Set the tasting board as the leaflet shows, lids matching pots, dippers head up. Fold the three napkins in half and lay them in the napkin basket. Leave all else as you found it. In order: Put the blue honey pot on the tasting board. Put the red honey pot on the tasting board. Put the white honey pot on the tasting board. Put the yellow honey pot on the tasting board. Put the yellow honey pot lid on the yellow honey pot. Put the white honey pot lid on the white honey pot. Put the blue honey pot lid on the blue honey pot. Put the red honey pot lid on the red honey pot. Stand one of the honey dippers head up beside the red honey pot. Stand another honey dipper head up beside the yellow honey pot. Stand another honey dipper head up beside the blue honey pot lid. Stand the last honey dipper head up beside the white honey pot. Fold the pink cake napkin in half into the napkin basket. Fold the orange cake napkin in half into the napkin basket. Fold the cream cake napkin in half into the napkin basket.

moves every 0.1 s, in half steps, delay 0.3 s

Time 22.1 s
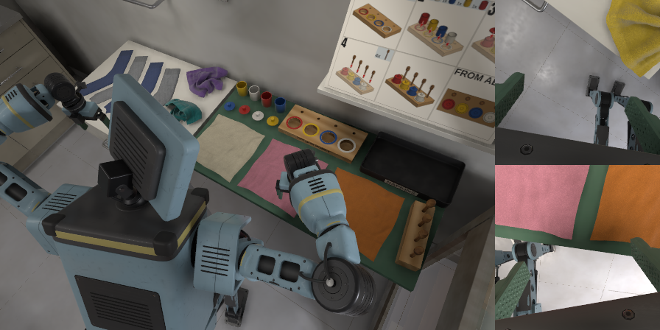C559 R512723346500600500598500480110e526657272 L334704422500600500598500479110e281651366

hold
B501500497
B504499488
B507497476
B511495464
B515494453
B518493444
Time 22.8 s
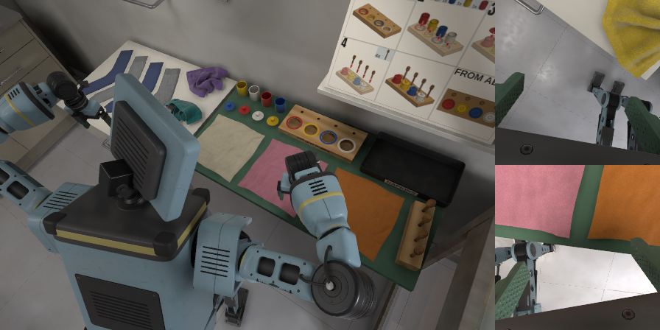C559 R515723343501600500597499476110e526657268 L339704425500600500597500475110e284651371

B520492436
B521491430
B523490426
B524490422
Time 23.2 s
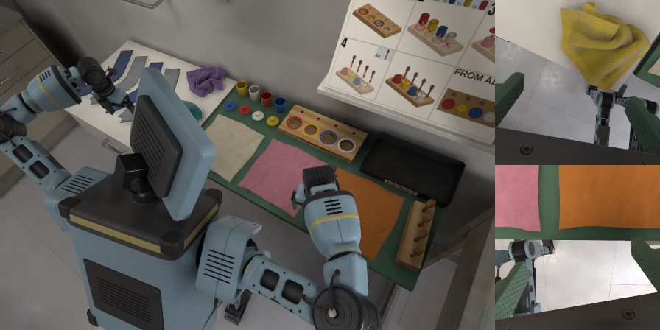C559 R527723328500600500591500459110e525657254 L370704441499600500591500458110e302651394

B524490421
B523490423
B523490426
B521491431
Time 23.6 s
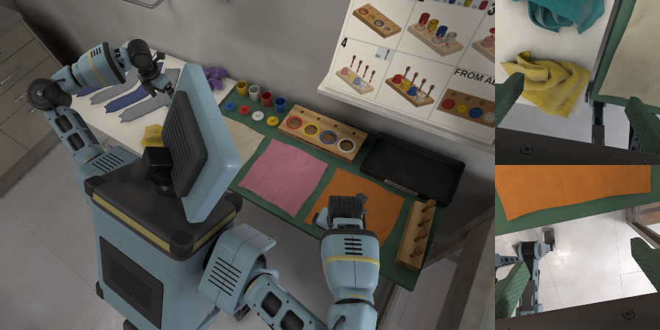C559 R537724308500600500581500441110e519657234 L406704451499600500580500440110e334651422

B519492439
B516493447
B513494456
B510496467
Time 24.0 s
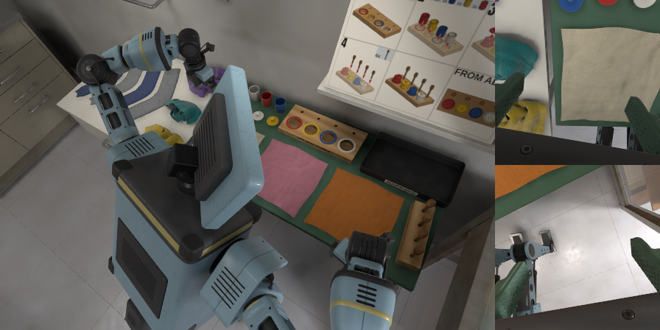C559 R543724286500600500567500426110e509657218 L444704453499600500566501425110e368651439

B507498479
B503499491
hold
hold
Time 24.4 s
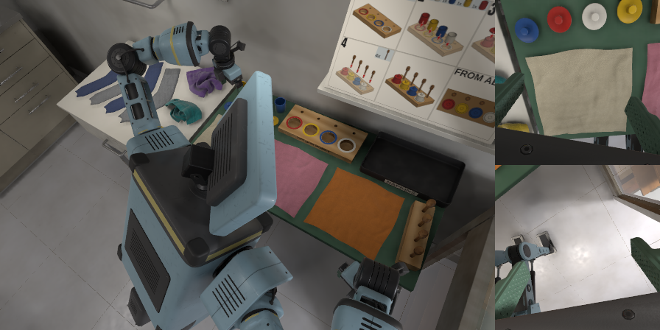C559 R544724275500600500559500419110e503657210 L464704451499600500558501418110e386651446

hold
hold
hold
hold
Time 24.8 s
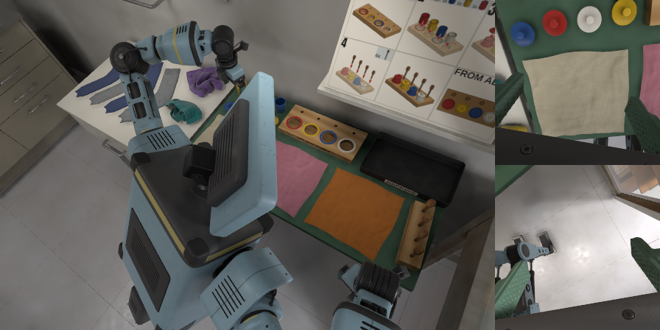C559 R544723274500600500558500419110e503657210 L464704450499600500558500418110e386651446

L496498504500498500500
L492498508500496498500
L488498512502494498500
L484496516502494498500
L480496520502492496500e476504496
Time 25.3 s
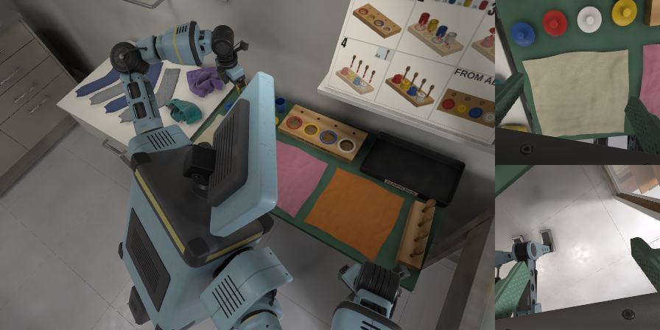C559 R544724275500600500558500419110e503657210 L463704451500600500558500419110e385652446

L476496524502490496500e470506495
L473496527502488496500e468510495
L469498529500486494500e464516497
L467498529502486492500e460518497
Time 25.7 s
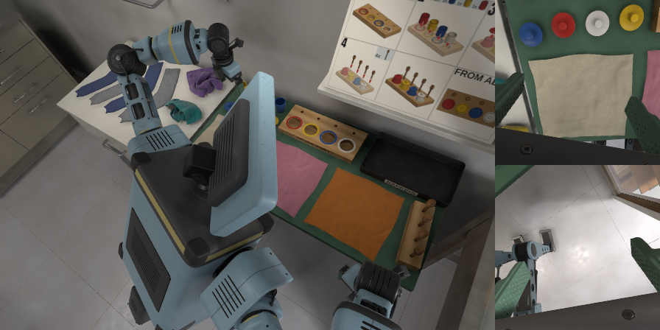C559 R544723275500600500558500419110e503657210 L460703455502600502563500422110e380653445

L465500531502484492500e460522497
L463504531500484494500e460526497
L463508531498484492500e460530497
L463510529498484492500e460534499
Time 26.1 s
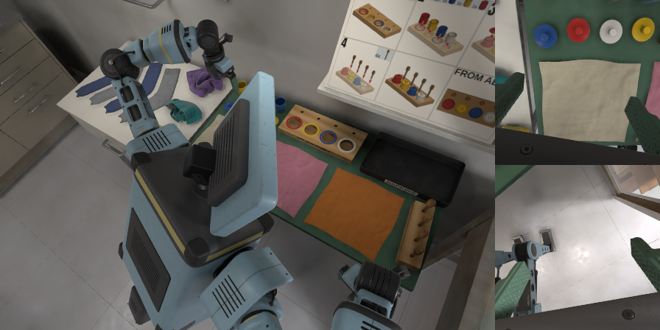C559 R544723275500600500558500419110e503657210 L453702461507600503570497429110e372657445

L465514529498484492500e462540501
L467518527498486490500e464544501
L470524523496486490500e464550501
L476526518494488490500e472552505
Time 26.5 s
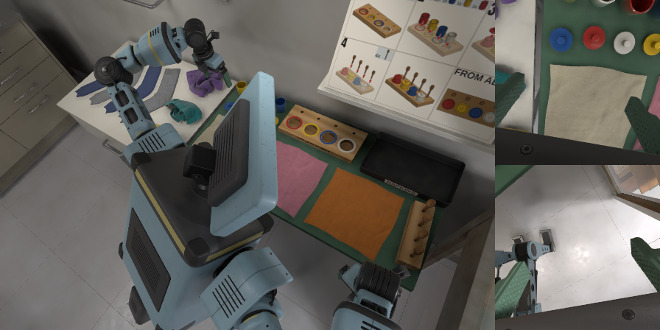C559 R544723275500600500558500419110e503657210 L445704468513599503578492438110e364665445

L484530516494490490500e478554506
L492534514494490490500e484556508
L500536510494492492500e492562512
L508534508494494492500e500560514
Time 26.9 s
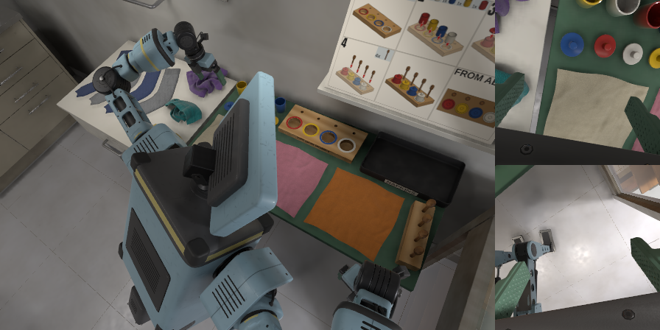C559 R544723275500600500558500419110e503657210 L439709473521598501583483447110e357676445

L518534504494498492500e508554516
L528532497496500492500e512554518
L538530493496502492500e522554520
L546526491496504494500e533554525
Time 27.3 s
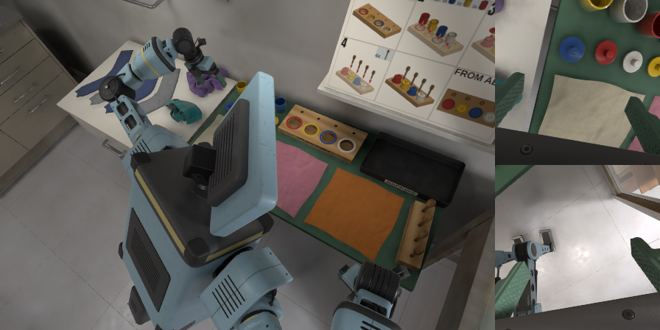C559 R544723275500600500558500419110e503657210 L440717475528596497584474453110e357689448

L552524489498506494500e539546525
L558516485500508494500e542534523
L564510479502510496500e551526525
L566504479506510498500e557518525
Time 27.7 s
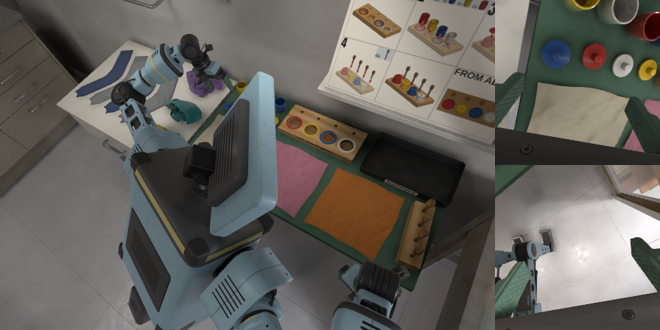C559 R544723275500600500558500419110e504656210 L447722474532594494582469452110e364700453

L568498477508512498500e558512523
L565494475508512498500e560504521
L565490473510512500500e560496519
L563488471512510500500e562490517
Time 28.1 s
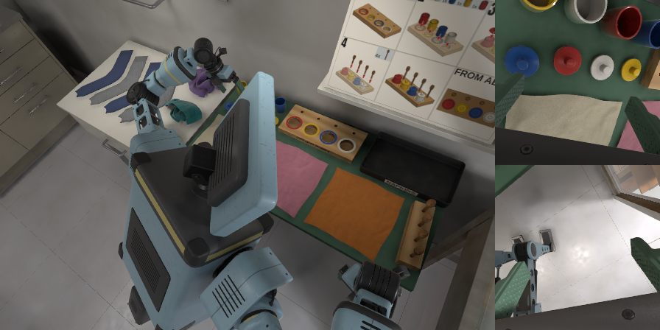C559 R544724275500600500558499419110e503657210 L461725469534594494577468445110e375704458

L561484473512508502500e556482513
L555484475512506502500e560480511
L554482477514502502500e554474509
L548486479514500504500e554468505
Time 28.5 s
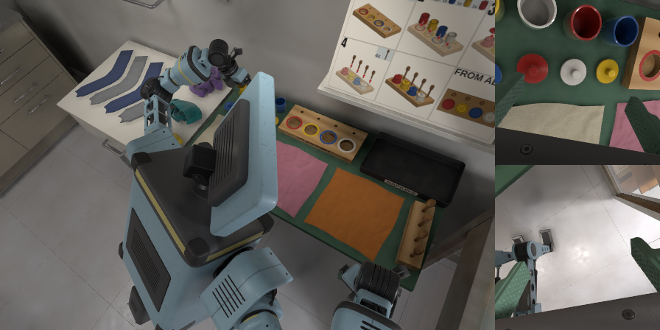C559 R544724275500600499558499419110e503657210 L475723463534594498572472437110e389702462

L544484483516498504500e550462501
Re502498500 L540486487516494504500e544462499
L536490489514492504500e540464499
L530488493514492504500e536468499
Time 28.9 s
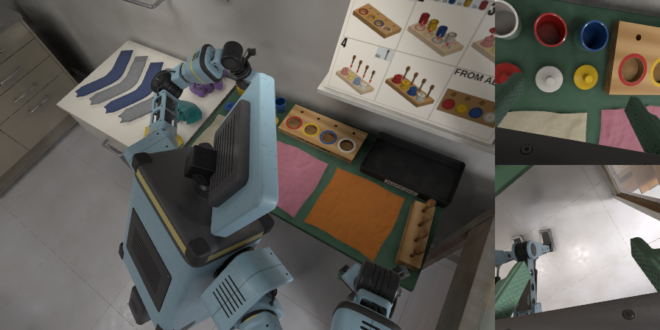C559 R544723275500600500558499419110e503656210 L486719459532595507572481433110e400696463

L526486495514492502500e532464493
L522490498512490502500e528466493
L518490500512490502500e524472494
L516488502512492502500e518472494
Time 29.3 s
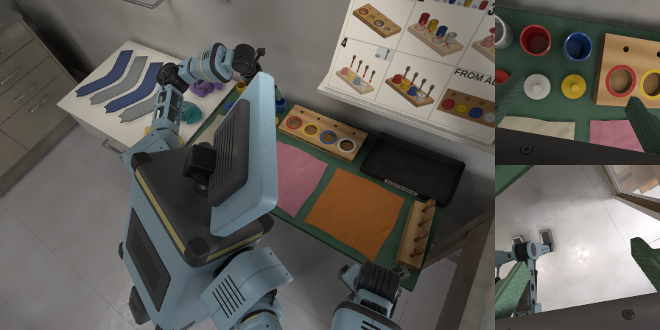C559 R544723275500600500558499419110e503657210 L494716457528594520577491436110e408688462

L512490502510492500500e516476494
L510490502510494500500e514478494
L508492502508494500500e512480494
L506494502506496500500e510488496
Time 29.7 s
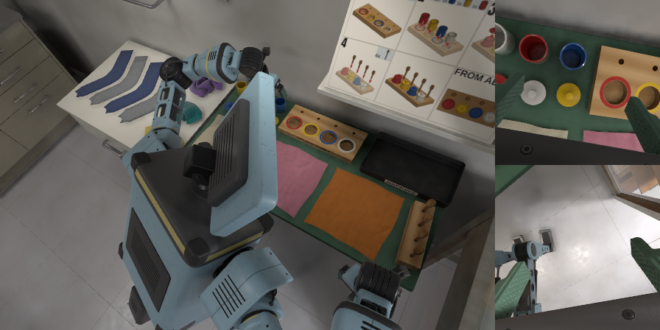C559 R544723275500600500558499419110e503657210 L498714457525592530581497441110e413682461

L504496502504498500500e502492498
hold
hold
hold
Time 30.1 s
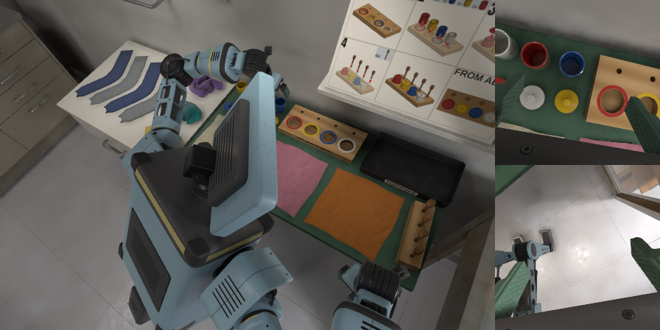C559 R544723275500600500558500419110e503657210 L499713457524591535583500444110e414679460

L502516506500500500490
L504536510500500500473
L506554516
L508564522500500500460
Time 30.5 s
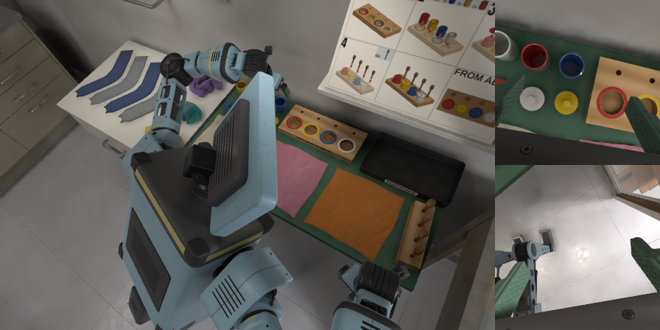C559 R544723275500600500558500419110e503657210 L499713457524590535583500444110e414680460

L510570522500500500460
L510568522500500500460e500524504
L506552516500500500472
L504534510
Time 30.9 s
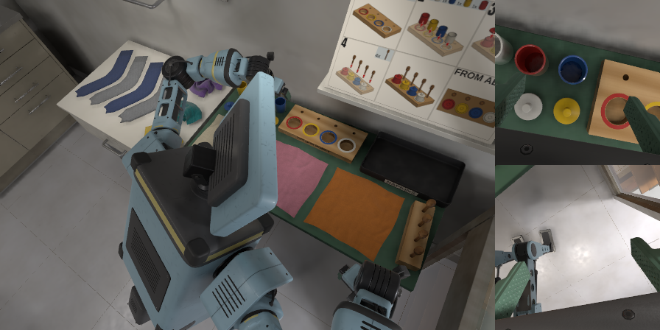C559 R544723275500600500558500419110e503657210 L501725461524591535583500444093e414686461

L502516506
hold
L500500500
hold
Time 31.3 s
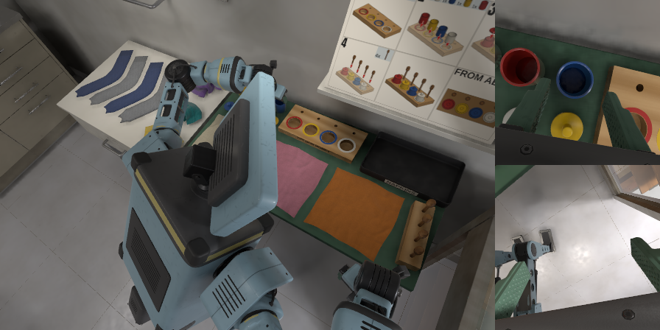C559 R544723275500600500558500419110e503657210 L502735464524591535583500444058e414689462

hold
L502506504
L504514506
L504522510
L506528512
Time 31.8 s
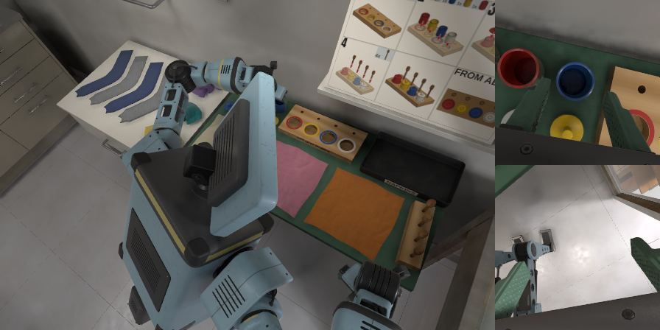C559 R544723275500600500558500419110e503657210 L502735464524591535583500444058e414689462

L504532508
L502530504
L500524500
L500516500
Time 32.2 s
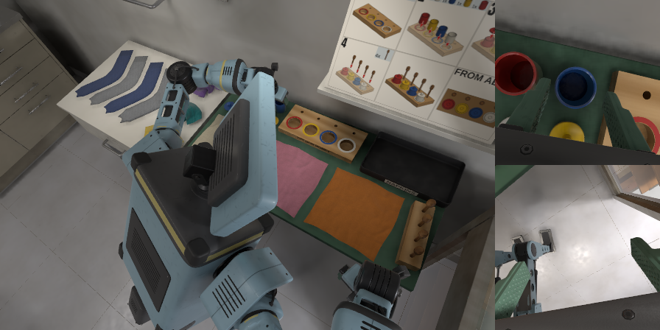C559 R544723275500600500558500419110e503657210 L503741466524591535583500444058e415692462

L500508500
hold
L500500500
L500500500500500500495
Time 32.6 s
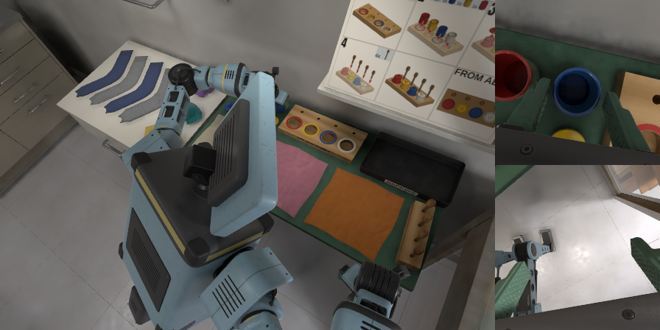C559 R544723275500600500558500419110e503657210 L503745466524591535583500444058e415693462

hold
L500500500500500500495
L500500500500500500495
hold
L500500500500500500495
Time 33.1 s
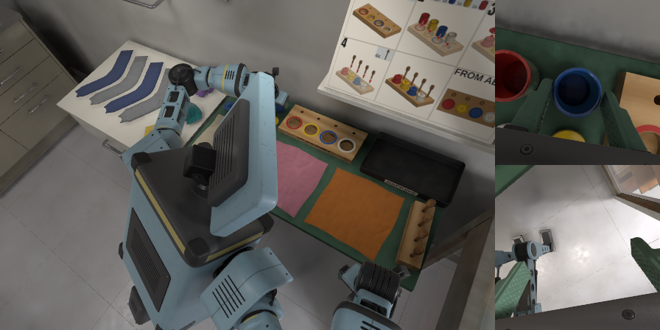C559 R544723275500600500558500419110e503657210 L503745467524591535583500444052e415693462

hold
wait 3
L500484498
L502466496e502478498
L506450488500502500500
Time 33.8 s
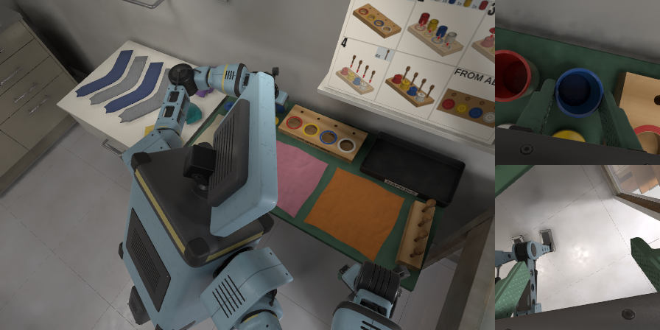C559 R544723275500600500558500419110e503657210 L503745467524591535583500444047e415693462

L510446480500504500500
L523458462500510500500
L535476447500516500500
L543488439500518500500
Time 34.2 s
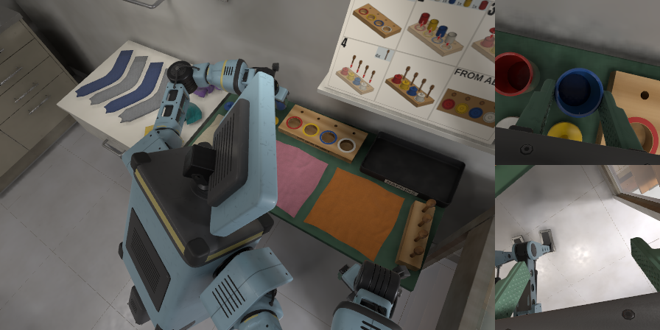C559 R544723275500600500558500419110e503657210 L504736464524591535582500443047e416689461

L543492439500516500500e546490487
L543496439500516500500e546486485
L541498439500516500500
L541500439500516500500
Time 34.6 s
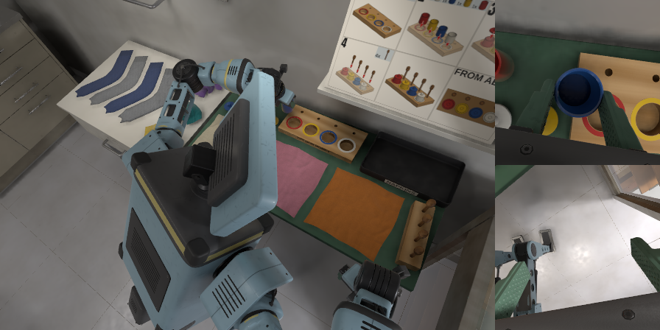C559 R544724275500600500558499419110e503657210 L513732452528591532575500433047e425687459

L543500437500516500500
L543500437500514500500
L541500439500514500500
L537500445500514498500e544496477
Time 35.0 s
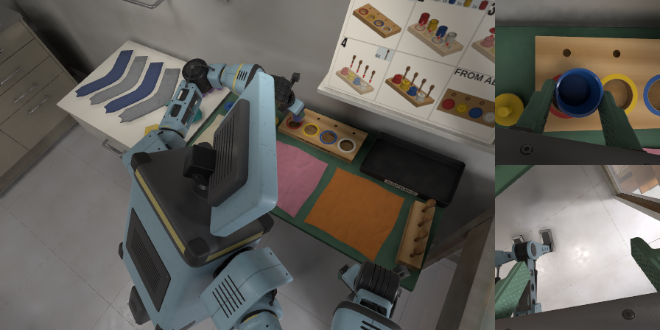C559 R544723275500600500558499419110e503657210 L522732439531591528566500425047e435686456

L533500453500512498500e536494479
L525500463500510500500e528496483
L517500474500508500500e524498486
L510498486
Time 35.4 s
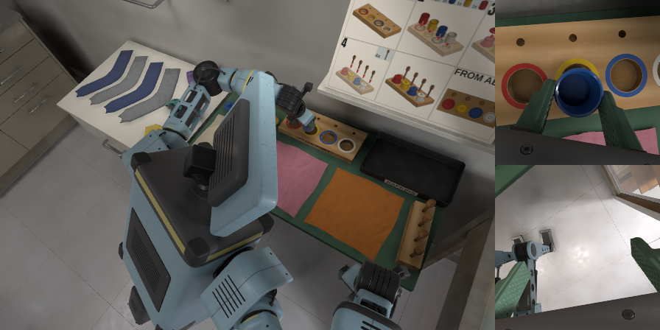C559 R544723275500600500558499419110e503657210 L530732427535590525558500419047e444685451

hold
L500500500
hold
L502500498
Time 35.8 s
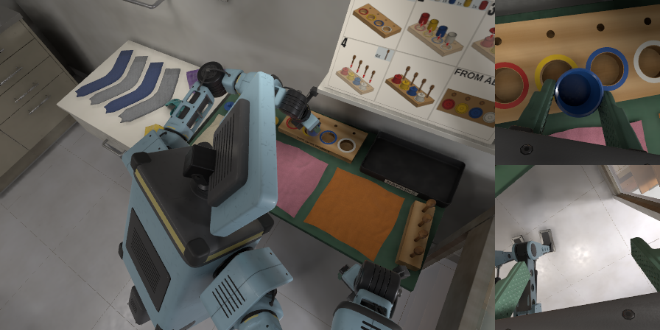C559 R544723275500600500558500419110e503657210 L532732423535590524556500417047e447685449

L512502496
L524504494
L538506493
L546508489
L548512489
L544516489
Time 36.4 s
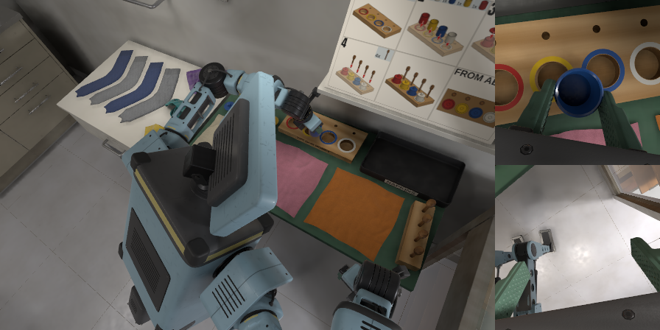C559 R544723275500600500558499419110e503657210 L537733422535591524556500417047e451686447

L530518493
L518516496
hold
L502502500
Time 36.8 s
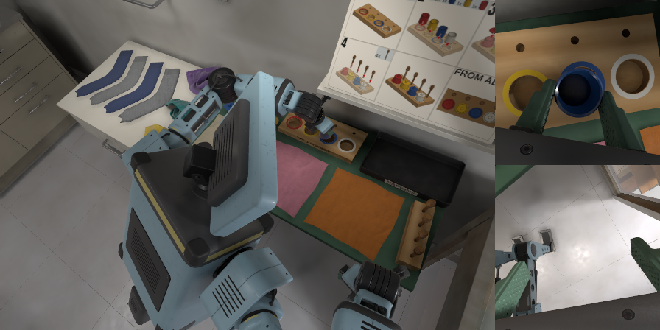C559 R544723275500600500558499419110e503657210 L546736420535591524556500417047e458688441

hold
hold
L498502500
L498504500
L498508500
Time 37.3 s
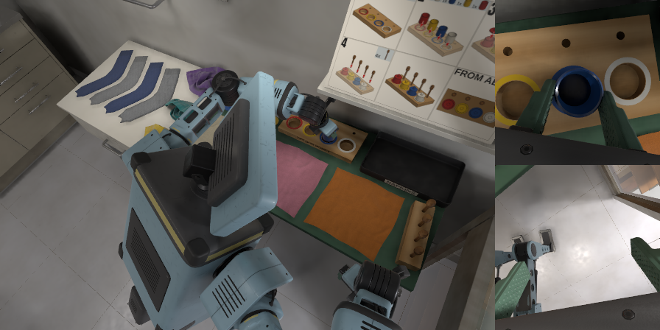C559 R544723275500600500558500419110e503657210 L547738420535590524556500417047e459689441

L498510500
L500510500
L500510502
L500510500e500498500
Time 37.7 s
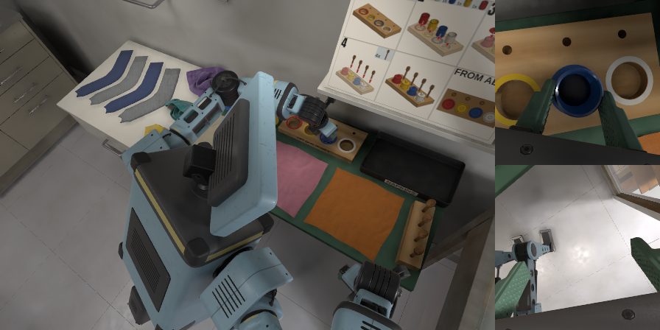C559 R544723275500600500558500419110e503657210 L547739420535590524556500417047e459690441

L500510500
L500508500
L500510500
L500510500
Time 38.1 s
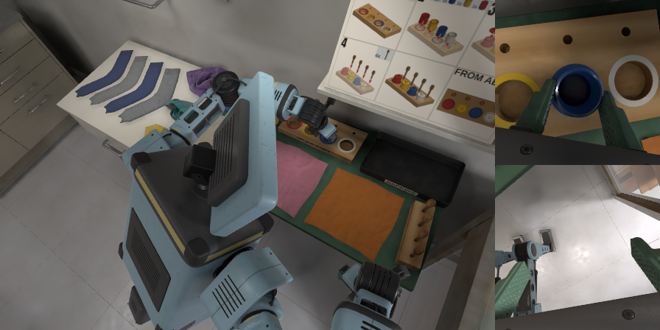C559 R544724275500600500558500419110e503657210 L547741420535590524556500417047e459690441

L500510500
L500510500
L500500500
hold
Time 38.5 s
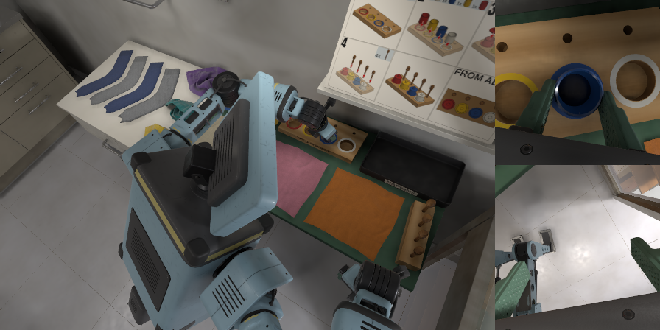C559 R544723275500600500558500419110e503657210 L547743420536590524556500417047e459691441

hold
hold
hold
hold
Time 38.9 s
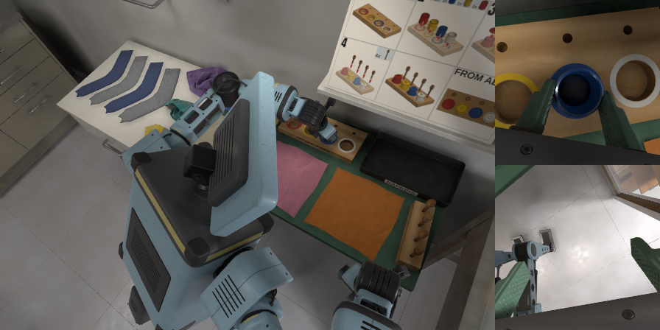C559 R544723275500600500558500419110e503657210 L547743420535590524556500417047e459691441

L500500500500500500512
hold
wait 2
L498496500
L498482500
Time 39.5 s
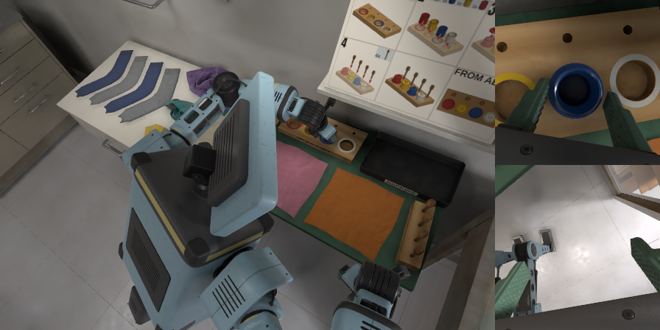C559 R544723275500600500558500419110e503657210 L547743420536590524556500417059e459691441

L500468500
L500458500
L500462500
L500478500
hold
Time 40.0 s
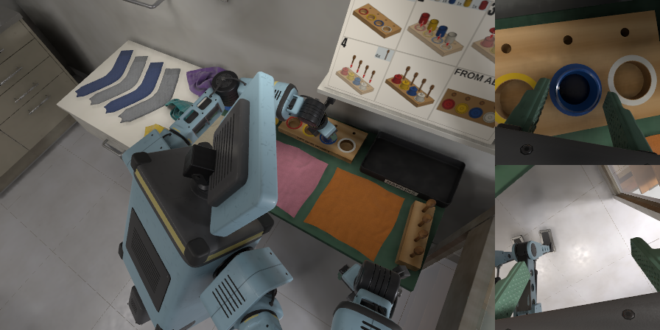C559 R544723275500600500558500419110e503657210 L547737420536590524556500417059e459688441

hold
L484498514500496502500
L465496533500492502500
L445494553500490500500e447490541
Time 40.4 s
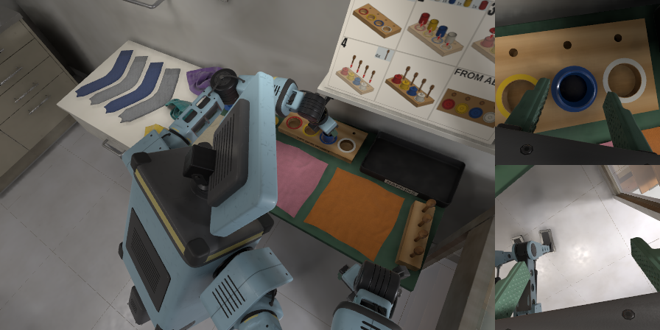C559 R544723275500600500558500419110e503657210 L547734420536590524556500417059e459687441

L433496563500488498500
L429494567500486500500
L429496567498486500500
L427498570500486500500e425502538
